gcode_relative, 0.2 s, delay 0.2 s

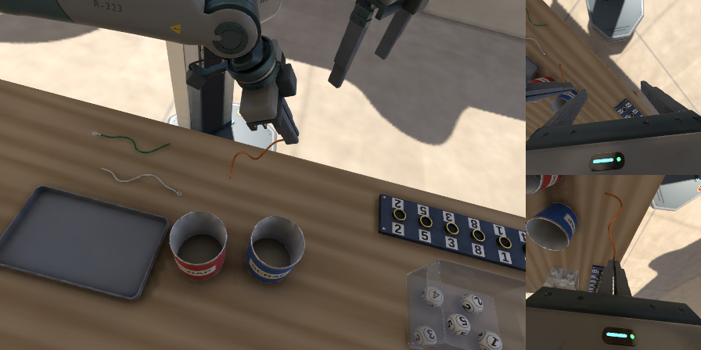R 514 -251 214, 27 40 -88, -69 71 12, 4. L 513 -97 307, 0 0 -100, 0 100 0, 128. Camera 712 -577 662, -31 43 -85, 66 74 13

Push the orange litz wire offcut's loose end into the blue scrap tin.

T1 G91 G1 X36.2 Y-15.1 Z23.7 A4.9 B-3.6 C0.1 S0.0
